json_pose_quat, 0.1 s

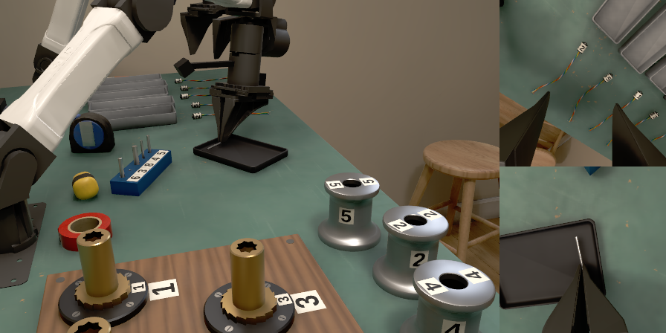R 379 -75 23, -16 -15 -98, -59 81 -2, 2. L 389 133 134, 2 0 -100, -50 87 -1, 75. Camera 227 -897 329, 22 89 -40, 97 -25 -3
{"right": {"position": [0.379, -0.075, 0.023], "rotation": [0.102, 0.307, -0.945, 0.046], "gripper": 0.002}, "left": {"position": [0.389, 0.133, 0.134], "rotation": [0.010, -0.257, 0.966, -0.004], "gripper": 0.075}}

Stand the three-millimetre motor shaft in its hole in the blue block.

{"right": {"position": [0.372, -0.081, 0.049], "rotation": [0.047, 0.276, -0.959, 0.043], "gripper": 0.000}, "left": {"rotation": [0.010, -0.257, 0.966, -0.003]}}
